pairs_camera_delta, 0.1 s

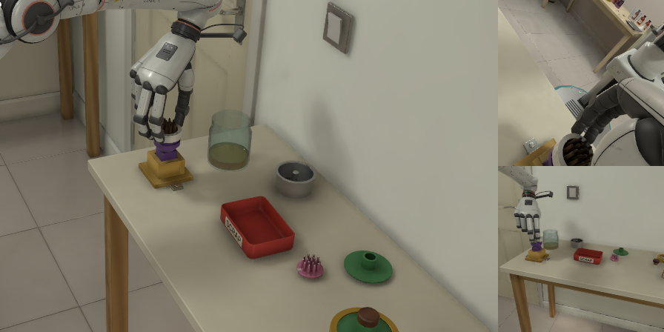R -177 -85 1646, -8 84 53, -55 41 -73, 57, tips 21 27 177, 34 106 178, 9 105 178, -14 57 93, -31 55 85. Camera 1751, 9 -84 -54

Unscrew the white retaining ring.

position x=-1 y=+1 z=+1 rotation rx=+0.1 ry=+2.0 rz=+1.7 grip=-2 thumb thumb_x=+0 thumb_y=-2 thumb_z=+0 index index_x=+0 index_y=-1 index_z=+0 middle middle_x=+0 middle_y=-5 middle_z=+0 ring ring_x=+0 ring_y=+0 ring_z=+0 little little_x=+0 little_y=+0 little_z=+0
